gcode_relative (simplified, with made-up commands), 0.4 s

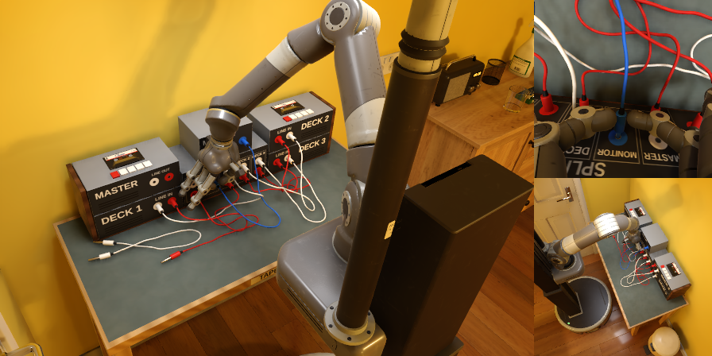R 596 66 86, 17 2 -99, -8 100 0, 12, tips 0 -20 158, 30 108 170, 0 15 161, -30 100 175. Camera -363 570 996, 63 -45 -63, -55 -83 4

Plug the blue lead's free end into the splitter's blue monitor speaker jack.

G91 G1 X-12.3 Y0.0 Z-0.1 A-0.1 B-0.2 C0.0 S18.4
M100 (index) 0.0 11.1 -9.2
M100 (middle) 0.0 1.0 -0.4
M100 (ring) 0.0 18.5 -13.2
